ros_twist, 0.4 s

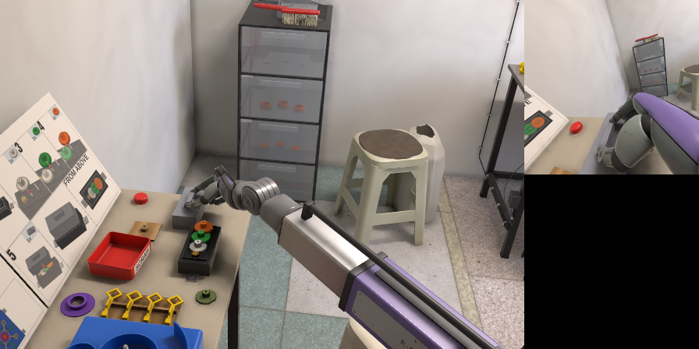R 776 -427 51, 83 13 -54, 15 -99 0, 19, tips 15 19 122, 15 73 123, 6 33 78, -8 29 71, -17 30 61. Base. Camera 316 646 827, 22 -82 -52, -96 -28 3

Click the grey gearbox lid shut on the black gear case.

twist: {linear: {x: -0.004, y: 0.007, z: 0.075}, angular: {x: 0.00, y: 0.00, z: 0.00}}
gripper: {position: 0.004}
thumb: {thumb_x: 0.001, thumb_y: 0.004, thumb_z: 0.000}
index: {index_x: 0.000, index_y: -0.002, index_z: 0.000}
middle: {middle_x: 0.000, middle_y: -0.003, middle_z: -0.012}
ring: {ring_x: 0.001, ring_y: -0.001, ring_z: -0.011}
little: {little_x: 0.000, little_y: 0.002, little_z: -0.007}
cmd_vel: {linear: {x: 0.000, y: 0.000}, angular: {z: 0.000}}
